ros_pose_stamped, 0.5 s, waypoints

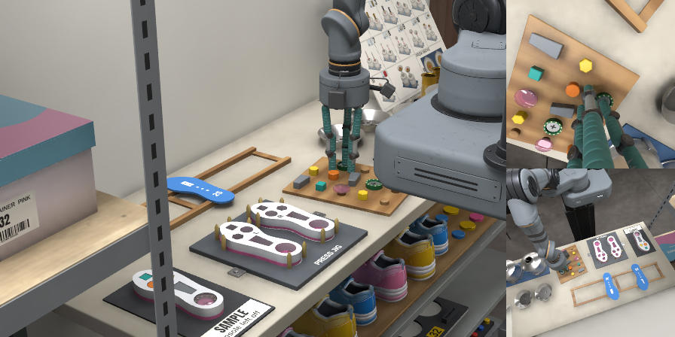R 438 -233 29, -1 -1 -100, 98 -21 -1, 30. Camera -386 1154 740, 55 -73 -41, -80 -60 -2
pose: {position: {x: 0.4375, y: -0.2329, z: 0.0288}, orientation: {x: -0.777, y: -0.630, z: 0.005, w: 0.000}}
gripper: {position: 0.0295}

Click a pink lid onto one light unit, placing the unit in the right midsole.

pose: {position: {x: 0.4015, y: -0.1716, z: 0.0617}, orientation: {x: -0.787, y: -0.617, z: 0.006, w: 0.004}}
gripper: {position: 0.0405}
